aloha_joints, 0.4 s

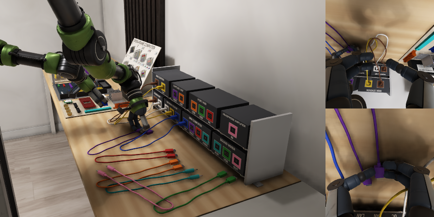R joints -50 28 41 -31 -95 -43, 431 107 780, 5 1 -100, -16 99 0, 14, tips 0 -17 127, 12 15 130, -12 14 130. L joints -26 -39 119 -52 -76 -40, 319 240 881, 57 0 -82, 0 100 0, 25, tips 0 21 129, 12 -21 131, -12 -20 130. Torso joints 736. Base. Camera 55 -936 1305, 39 85 -36, 91 -42 0
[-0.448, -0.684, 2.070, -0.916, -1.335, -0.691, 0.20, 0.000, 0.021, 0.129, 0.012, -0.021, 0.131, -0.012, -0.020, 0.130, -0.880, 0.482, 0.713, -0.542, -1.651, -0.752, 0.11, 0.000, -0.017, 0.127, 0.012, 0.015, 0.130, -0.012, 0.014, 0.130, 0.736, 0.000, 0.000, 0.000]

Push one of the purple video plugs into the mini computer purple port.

[-0.448, -0.684, 2.070, -0.916, -1.335, -0.690, 0.19, 0.000, 0.022, 0.129, 0.012, -0.021, 0.131, -0.012, -0.020, 0.130, -0.878, 0.465, 0.760, -0.543, -1.675, -0.768, 0.00, 0.000, -0.007, 0.123, 0.012, 0.007, 0.126, -0.012, 0.006, 0.126, 0.736, 0.000, 0.000, 0.000]
